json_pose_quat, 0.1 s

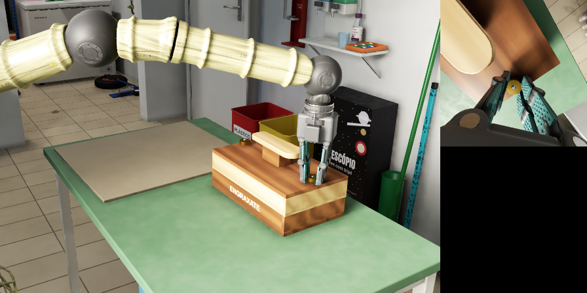R 932 -638 134, -1 0 -100, 68 -74 -1, 25. Camera 291 -1533 633, 38 85 -37, 91 -41 0
{"arm": {"position": [0.932, -0.638, 0.134], "rotation": [0.003, -0.932, -0.364, 0.004], "gripper": 0.025}}

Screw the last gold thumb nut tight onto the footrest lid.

{"arm": {"position": [0.933, -0.638, 0.132], "gripper": 0.038}}
